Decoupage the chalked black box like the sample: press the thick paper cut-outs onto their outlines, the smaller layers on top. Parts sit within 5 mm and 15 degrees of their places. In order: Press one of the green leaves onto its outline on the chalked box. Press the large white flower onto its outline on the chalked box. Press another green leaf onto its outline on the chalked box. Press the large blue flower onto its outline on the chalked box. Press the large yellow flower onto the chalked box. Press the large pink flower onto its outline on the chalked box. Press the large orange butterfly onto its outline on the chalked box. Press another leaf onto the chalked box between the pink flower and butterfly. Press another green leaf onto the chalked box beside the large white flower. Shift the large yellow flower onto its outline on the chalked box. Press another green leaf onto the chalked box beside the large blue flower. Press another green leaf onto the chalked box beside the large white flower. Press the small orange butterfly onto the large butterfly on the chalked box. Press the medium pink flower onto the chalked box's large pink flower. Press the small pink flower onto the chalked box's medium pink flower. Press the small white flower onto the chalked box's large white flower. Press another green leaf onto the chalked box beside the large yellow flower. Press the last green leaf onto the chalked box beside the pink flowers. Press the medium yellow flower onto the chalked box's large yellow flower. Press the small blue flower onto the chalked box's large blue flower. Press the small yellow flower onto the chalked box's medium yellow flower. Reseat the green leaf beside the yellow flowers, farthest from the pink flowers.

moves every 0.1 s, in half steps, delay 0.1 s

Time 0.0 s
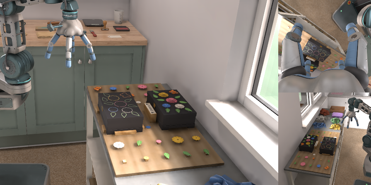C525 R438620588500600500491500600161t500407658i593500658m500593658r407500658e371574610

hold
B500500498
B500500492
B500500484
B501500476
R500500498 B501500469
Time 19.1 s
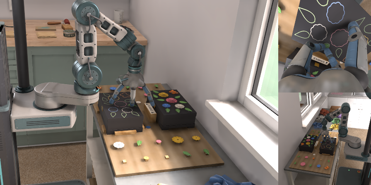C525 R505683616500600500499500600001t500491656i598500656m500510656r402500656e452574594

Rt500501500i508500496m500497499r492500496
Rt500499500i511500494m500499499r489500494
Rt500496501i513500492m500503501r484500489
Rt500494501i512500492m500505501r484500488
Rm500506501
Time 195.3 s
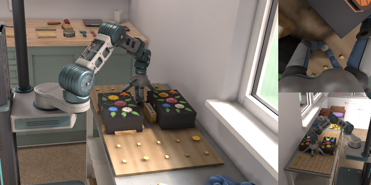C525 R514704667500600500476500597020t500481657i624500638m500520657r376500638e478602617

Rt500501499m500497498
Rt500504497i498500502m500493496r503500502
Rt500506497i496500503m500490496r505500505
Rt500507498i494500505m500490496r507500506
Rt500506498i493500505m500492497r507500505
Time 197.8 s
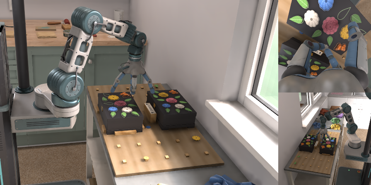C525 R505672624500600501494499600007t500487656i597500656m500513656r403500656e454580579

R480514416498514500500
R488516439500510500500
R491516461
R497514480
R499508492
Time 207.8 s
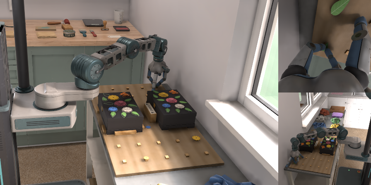C525 R541702724503599513402500521003t500491657i611500649m500513657r390500649e495629659

R484440476500520502500i493500504r506500504e493460471
R469430459499536506500
R451430439499554508500i494500503r504500502
R437440425498568511500r501500500
R429452415498578511500
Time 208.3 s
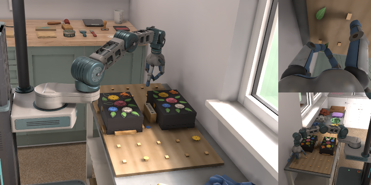C525 R535687716503599512411497546000t500492656i602500654m500511656r398500654e491616649

R426460411498584511500i497500501r501500500
R424468411496590513500r503500501
R424476411496592513500
R426484413496594511500r503500501
R426488413495594509500e452460429
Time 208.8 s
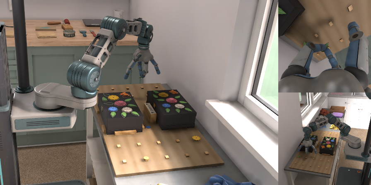C525 R516677693503600509470492595000t500492656i597500656m500511656r401500655e478596627

R426494413495594509500
R426498409495592509500
R424500407495590507500
R422502408495588507500
R422504408495582505500
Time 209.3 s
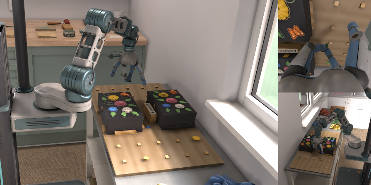C525 R496676669502600504552496585000t500492656i597500656m500511656r403500656e464585606

R424506407495572505500
R431506416497558505500
R441506429498542502500
R459508448498526502500
R472506466498512502500
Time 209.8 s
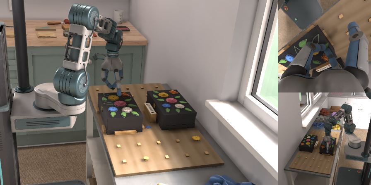C525 R477677646501600501591499541000t500492656i597500656m500511656r403500656e451578587

R485506480
R492504491
hold
hold
R500508498498486500500
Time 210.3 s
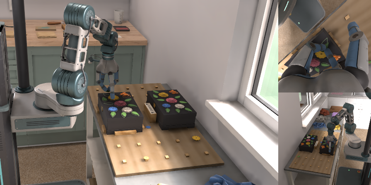C525 R473678641500600500593500536000t500492656i597500656m500511656r403500656e448577584

R498516498498474500500
R498516500500478500500
R498514500500486500500
R500514498
R500516500e497508509
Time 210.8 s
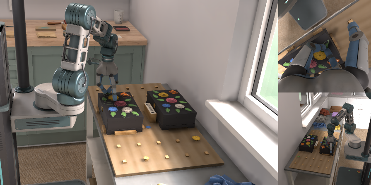C525 R472681641500600500587500549000t500492656i597500656m500511656r403500656e449577585

R500510500
hold
hold
Rt500503498i501500500m500493497
Rt500502499i504500499m500495498r497500499
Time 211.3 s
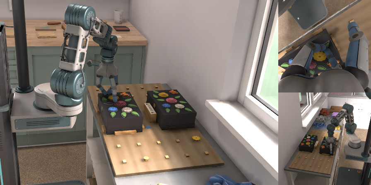C525 R473683641500600500587500550000t500493656i597500656m500511656r403500656e448578586

Rt500501500i507500497m500497499r493500497
Rt500501500i508500496r492500496
Rt500499500i510500494m500499499r489500494
Rt500495501i516500489m500502501r486500491
Rt500492501i517500487m500504501r484500488
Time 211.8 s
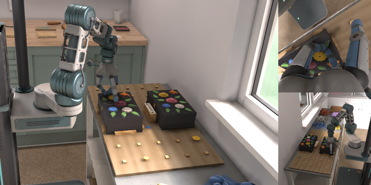C525 R473683641500600500587500550000t500492656i607500651m500511656r393500651e448578586

Rt500492502i514500489m500505502r486500489
Rt500492502i509500493m500506502r490500492
Rt500491501m500510502
R500504500t500495500m500511502
Rt500498500m500512503
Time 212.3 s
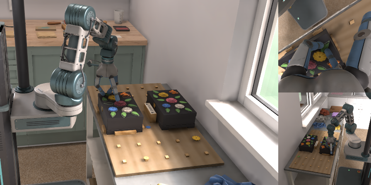C525 R472683641500600500587500550013t500481657i624500638m500513655r376500638e448578586

Rm500509502
Rt500497500m500506501
hold
Rt500496500m500504501
R500494498t500498500
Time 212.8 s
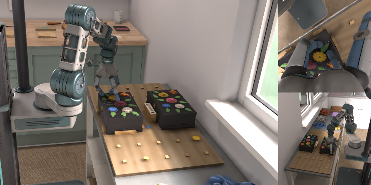C525 R473683641500600500587500550026t500478657i624500638m500523657r376500638e448578586

R496488499498500502500
R487486494t500501500m500499500
R480488491498500502500
R478496490499500504500m500497499
R482506491499500504500
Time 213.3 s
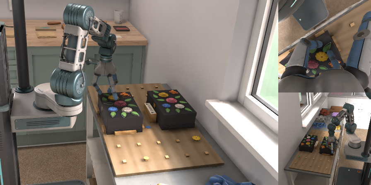C525 R469681640499600499587502550028t500477657i624500638m500524658r376500638e447578584

R489512496
R496512499
R500508500
hold
Rm500501501
hold
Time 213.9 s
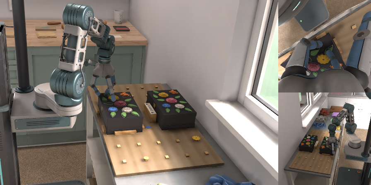C525 R468682639498600499587503550025t500477657i624500638m500522656r376500638e447578584

Rm500501502
Rm500502502
R498502498
R498486498
R498464500498502502500m500500501
R499434504498508500500t500504499i499500501m500494498r501500501
R498416511498514500500t500501500i499500500m500498499r501500500
R503410532500522500500i499500500
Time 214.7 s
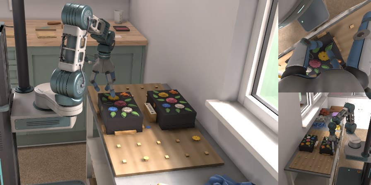C525 R467675639497600498588504548025t500478657i624500638m500522658r376500638e446576581

R517418554500528498500i501500499
R545444574498532498500r499500499
R569472582498534498500i501500500r500500501
R585490583500536498500
R590494578502536498500r500500501
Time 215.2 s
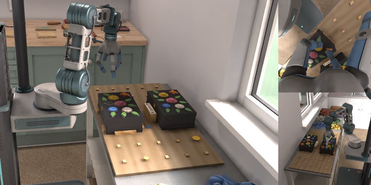C525 R476657653498600498597503524024t500479657i625500637m500521657r376500638e452577589

R594496573502538498500
R596498573502538498500e556540580
R597498571502538498500e558540577
R598498567501536496500e558536579
R601498568501534496500e558540581
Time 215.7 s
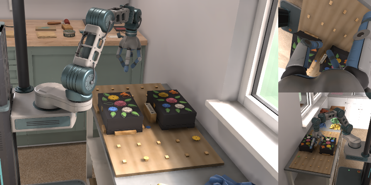C525 R500656673498600499599502489024t500479657i624500638m500521657r376500638e467586610

R600498566502532498500
R602496562502528498500e559538587
R601498558502524498500e552532595
R588504550502516498500e539526585
R573514538502508498500e523516577
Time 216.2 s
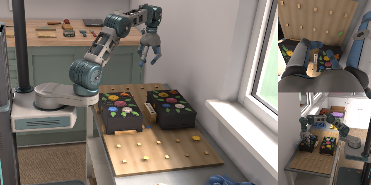C525 R527654689499600499593500463024t500479657i624500638m500521657r376500638e484596633

R566520529502504498500e514508573
R562546528e524528557
R559580525e537556538
R549604514e543582513
R532612511e539594493
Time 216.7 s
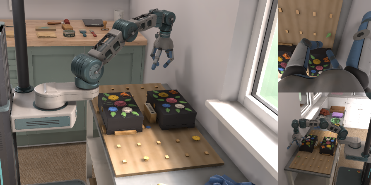C525 R545664698499600499591501459024t500479657i624500638m500521657r376500638e493607650

R517608505
R511596502
R504572501e507520495
R502550500
R502528500
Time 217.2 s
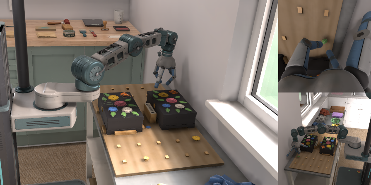C525 R550689699499600499591500459024t500479657i624500638m500521657r376500638e499622649

R500516500
hold
hold
hold
R495514493509514490500
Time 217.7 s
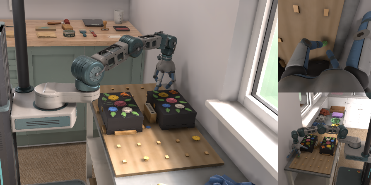C525 R550694699500600499591500459024t500479657i624500638m500521657r376500638e499623648

R490528488515526481500
R491526483515524481500
R495522493510516488500
R498524500
R502522500t500504500m500495500
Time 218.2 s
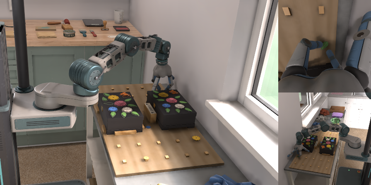C525 R548699697512599508583494445024t500479657i624500638m500521657r376500638e494619639

R502514500
Rt500505500
R500500500t500505500m500495500
Rt500505500m500495500
Rt500505500m500495500
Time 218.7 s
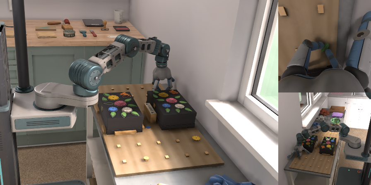C525 R549702697512599508583494444013t500484657i624500638m500516657r376500638e494621639

Rt500501500m500495500
Rt500499500m500495500
Rm500495500
Rt500501500m500498499
Rt500505498i498500501m500494496r501500501
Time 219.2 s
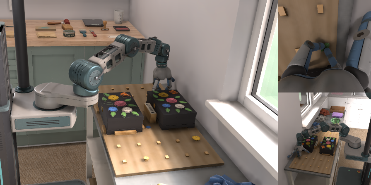C525 R549702697513599508583494444005t500486657i624500638m500510658r376500638e494621639

Rt500508496i494500505m500490493r505500504
Ri493500506r507500506
Ri493500505r507500506
Ri493500505r507500505
Ri493500505r507500505
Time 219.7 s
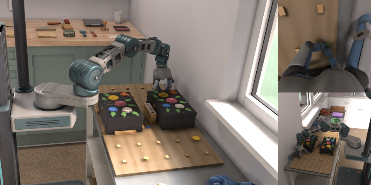C525 R549702697512599508583494444002t500490656i617500644m500511657r383500644e494621639

Ri493500505r507500505
R498498500i493500505r507500505
R496482499500502500500i493500504r507500505
R493460495500504500500i493500504r507500504
R482440479500514502500t500503499i492500504m500493497r503500502
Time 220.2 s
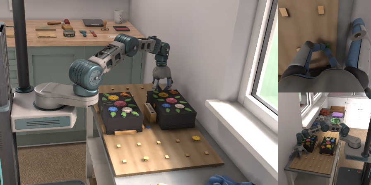C525 R548699697513599508582494444002t500489656i607500651m500510657r393500651e494620639

R467430461503528506500t500501500i497500502m500496498r499500499
R450432442503540508500i502500499m500495498
R437440427502550510500t500503498i504500498m500495497r497500498e460446430
R432452420500556510500i502500499m500494497r500500499
R429462417500562512500t500504498i499500501m500493496r502500501
